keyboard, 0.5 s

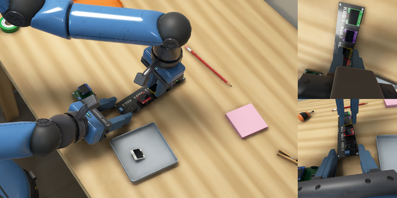R -9 976 658, 69 40 60, 66 0 -75, 49. L 81 955 720, -8 99 9, 66 12 -75, 22. Camera 1844, 5 81 58, 100 -7 0

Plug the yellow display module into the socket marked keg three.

R> x9 L> f5 w1 j1 x9
